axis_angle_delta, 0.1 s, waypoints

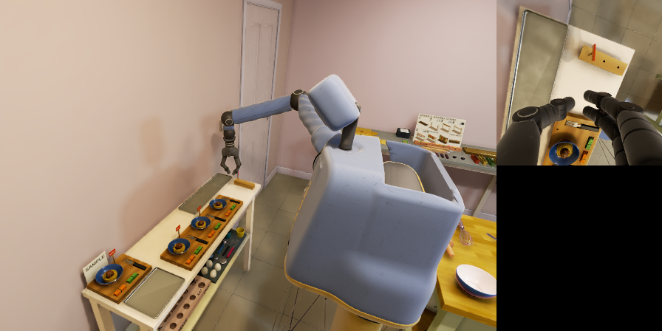R 697 -586 150, -8 0 -100, -98 -21 8, 13, tips 0 -19 176, 15 17 178, -15 17 178. Base. Camera 75 839 994, 30 -84 -46, -93 -36 5

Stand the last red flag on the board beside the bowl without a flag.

position: -0.6 -7.8 -0.5; rotation: -0.20 0.00 0.98 3.1; gripper: 1.3; thumb: 0.0 0.0 0.0; index: 0.0 0.0 0.0; middle: 0.0 0.0 0.0
base: 0.0 0.0 0.0
